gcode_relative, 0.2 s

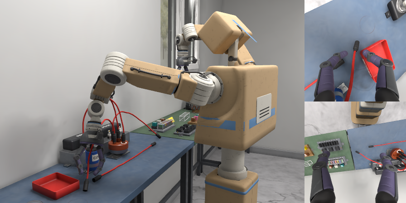R 375 -165 341, 0 0 -100, 0 100 0, 126, tips 0 -74 146, 0 74 147. L 345 520 63, -22 38 -90, 33 90 29, 38, tips 0 27 146, 0 -27 147. Base. Camera -434 1111 465, 62 -77 -15, -78 -63 0

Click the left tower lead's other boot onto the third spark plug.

T1 G91 G1 X0.4 Y-0.2 Z-0.1
T2 G91 G1 X0.1 Y1.7 Z-0.8 A0.5 B-0.1 C-0.2 S38.1
